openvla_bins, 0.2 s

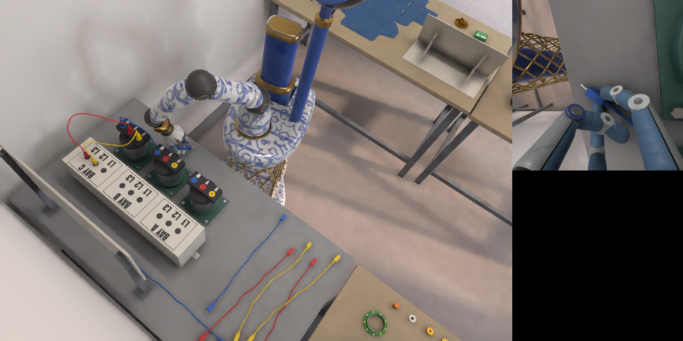R -305 -104 1711, 34 40 85, -93 27 24, 22, tips 0 28 102, 13 5 147, -14 7 146. Base. Camera 1488, 8 -48 -87

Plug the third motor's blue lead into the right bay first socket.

128 128 128 128 128 128 13 128 128 128 125 126 127 132 125 128 128 128 128
